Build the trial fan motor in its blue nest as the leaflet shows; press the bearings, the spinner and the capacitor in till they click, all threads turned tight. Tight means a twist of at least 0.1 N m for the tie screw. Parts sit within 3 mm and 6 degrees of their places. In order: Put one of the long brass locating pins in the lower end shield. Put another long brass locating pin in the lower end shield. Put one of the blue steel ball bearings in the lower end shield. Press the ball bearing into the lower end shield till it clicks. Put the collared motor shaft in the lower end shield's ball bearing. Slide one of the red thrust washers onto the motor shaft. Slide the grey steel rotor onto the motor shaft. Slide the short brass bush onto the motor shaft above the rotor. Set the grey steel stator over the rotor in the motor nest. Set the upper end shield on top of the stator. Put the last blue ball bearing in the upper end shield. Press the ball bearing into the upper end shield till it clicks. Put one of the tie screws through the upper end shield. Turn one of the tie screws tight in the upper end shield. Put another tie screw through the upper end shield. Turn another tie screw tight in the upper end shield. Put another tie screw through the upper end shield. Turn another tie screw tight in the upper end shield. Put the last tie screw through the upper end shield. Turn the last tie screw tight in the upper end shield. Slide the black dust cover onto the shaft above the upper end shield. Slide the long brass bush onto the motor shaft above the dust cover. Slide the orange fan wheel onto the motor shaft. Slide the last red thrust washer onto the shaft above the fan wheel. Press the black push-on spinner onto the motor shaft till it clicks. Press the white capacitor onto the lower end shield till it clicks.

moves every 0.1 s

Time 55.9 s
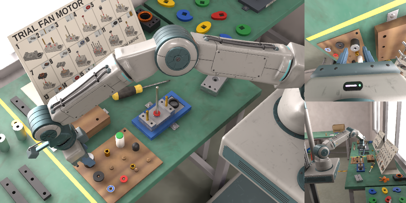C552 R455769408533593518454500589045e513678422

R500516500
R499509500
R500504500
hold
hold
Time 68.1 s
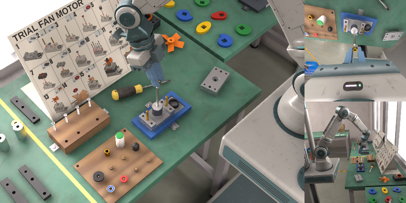C552 R506735447531593480554500584014e556625451

hold
R500501500
R500503500
R500505499
R499505499
R500505500
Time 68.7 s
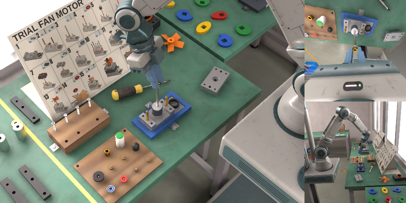C552 R505737447531593480554500584014e555626452

R500506500
R500506500
R500505500
R500503500
hold
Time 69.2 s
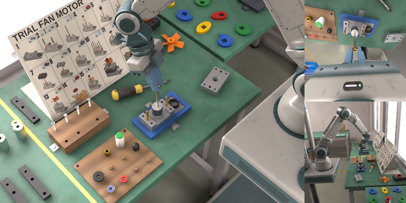C552 R505739447531593480554500584014e553627452

hold
R500509500
R500519500
R500528500
R500532500
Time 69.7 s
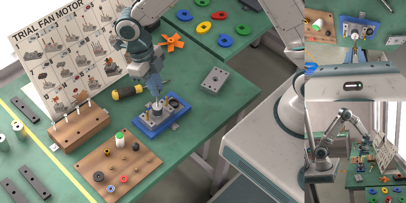C552 R505747447531593480554500584014e550631454

R500532500
R500529500e486516510
R500521500e491512508
R500512500
R500504500
